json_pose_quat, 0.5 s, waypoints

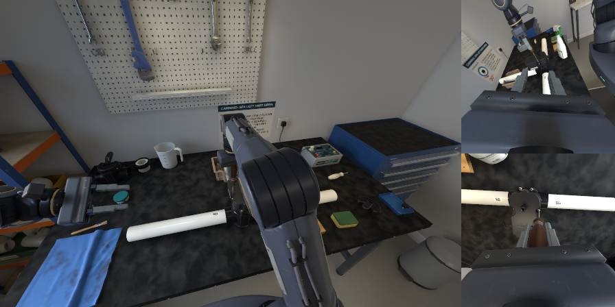R 500 -132 289, -1 -1 -100, -12 99 0, 27. L 404 210 374, 14 -94 -30, -88 3 -48, 42. Base. Camera 57 -18 746, 78 -18 -61, -23 -97 0
{"right": {"position": [0.500, -0.132, 0.289], "rotation": [0.005, 0.060, -0.998, 0.003], "gripper": 0.027}, "left": {"position": [0.404, 0.210, 0.374], "rotation": [0.257, 0.450, -0.669, 0.533], "gripper": 0.042}, "base": [0.000, 0.000, 0.000]}

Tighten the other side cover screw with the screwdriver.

{"right": {"position": [0.500, -0.133, 0.289], "rotation": [0.000, 0.606, -0.795, 0.003], "gripper": 0.000}}
